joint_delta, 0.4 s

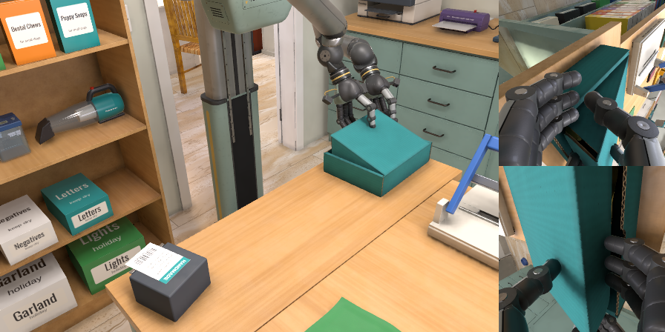R joints 97 -3 -126 105 -63 -36 17, 518 20 103, 57 1 -82, -82 -2 -57, 46, tips 0 -31 144, 23 32 146, 0 32 146, -23 32 146. L joints -8 27 -19 121 -18 -53 -145, 525 145 86, 71 -25 -66, 63 -21 75, 4, tips 0 12 145, 23 -10 146, 0 -10 146, -23 -9 146. Torso joints 882. Base. Camera 1221 -960 706, -67 52 -52, 64 76 -7

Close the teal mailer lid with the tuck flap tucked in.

R506515510473526574451484t500503500i500499500m500498500r500497499 L500501498497504501495499t500500500i500500500m500500500r500487504 B500500500
